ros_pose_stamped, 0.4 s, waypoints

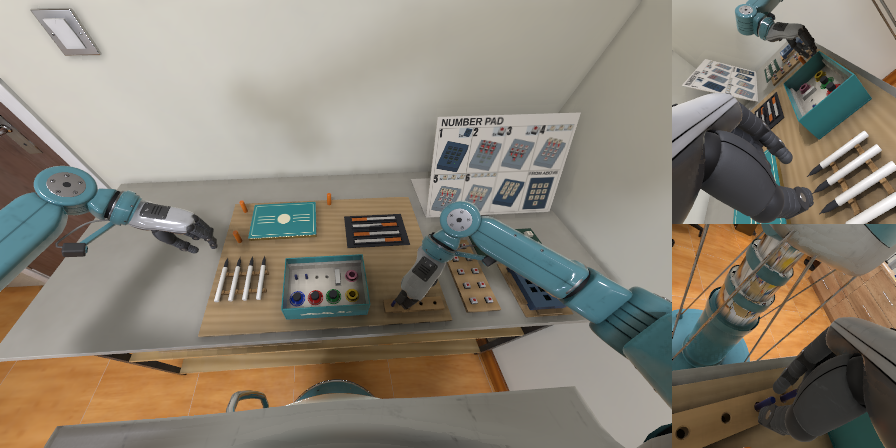R 325 -190 855, 0 -1 -100, -64 77 0, 8, tips 15 30 125, 15 63 126, 6 44 74. L 436 275 953, 2 -20 -98, -7 98 -20, 17, tips 15 -25 125, 15 -70 125, 6 -43 74. Base. Camera 132 -5 1392, 62 -4 -78, -6 -100 0
right_pose: {position: {x: 0.3245, y: -0.1897, z: 0.8550}, orientation: {x: 0.340, y: -0.941, z: 0.003, w: 0.003}}
right_gripper: {position: 0.0078}
right_thumb: {thumb_x: 0.0148, thumb_y: 0.0305, thumb_z: 0.1246}
right_index: {index_x: 0.0152, index_y: 0.0626, index_z: 0.1257}
right_middle: {middle_x: 0.0065, middle_y: 0.0439, middle_z: 0.0744}
left_pose: {position: {x: 0.4356, y: 0.2748, z: 0.9528}, orientation: {x: -0.034, y: 0.994, z: -0.099, w: 0.004}}
left_gripper: {position: 0.0168}
left_thumb: {thumb_x: 0.0154, thumb_y: -0.0246, thumb_z: 0.1246}
left_index: {index_x: 0.0155, index_y: -0.0697, index_z: 0.1254}
left_middle: {middle_x: 0.0062, middle_y: -0.0432, middle_z: 0.0742}
base: {forward: 0.0000, left: 0.0000, turn_left: 0.000}

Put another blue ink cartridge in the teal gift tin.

right_pose: {position: {x: 0.3243, y: -0.1898, z: 0.8481}, orientation: {x: 0.340, y: -0.941, z: 0.004, w: 0.001}}
right_gripper: {position: 0.0045}
right_thumb: {thumb_x: 0.0148, thumb_y: 0.0344, thumb_z: 0.1246}
right_index: {index_x: 0.0152, index_y: 0.0586, index_z: 0.1257}
right_middle: {middle_x: 0.0064, middle_y: 0.0438, middle_z: 0.0744}
left_pose: {position: {x: 0.4356, y: 0.2749, z: 0.9527}, orientation: {x: -0.034, y: 0.994, z: -0.099, w: 0.004}}
left_gripper: {position: 0.0169}
left_thumb: {thumb_x: 0.0149, thumb_y: -0.0249, thumb_z: 0.1238}
left_index: {index_x: 0.0154, index_y: -0.0695, index_z: 0.1254}
left_middle: {middle_x: 0.0062, middle_y: -0.0434, middle_z: 0.0738}
